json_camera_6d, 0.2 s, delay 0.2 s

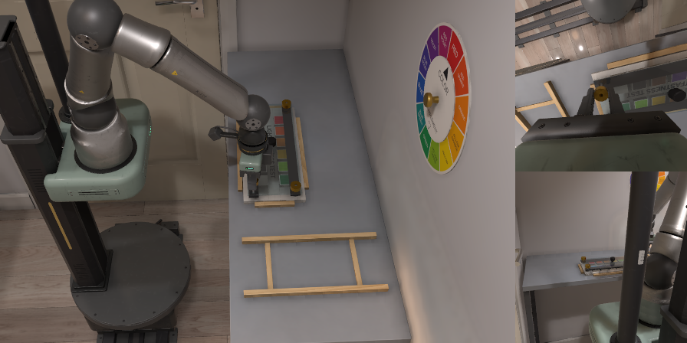R -11 21 1346, 0 66 75, 12 -75 65, 24. Base. Camera 1103, 0 -66 -75
{"arm": {"position": [-0.011, 0.021, 1.346], "rotation": [-0.993, -0.089, 0.077, 0.118, -0.750, 0.651], "gripper": 0.024}, "base": [0.000, 0.000, 0.000]}

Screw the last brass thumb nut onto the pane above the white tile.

{"arm": {"position": [-0.011, 0.024, 1.349], "rotation": [-0.993, -0.092, 0.080, 0.122, -0.750, 0.650], "gripper": 0.014}, "base": [0.000, 0.000, 0.000]}
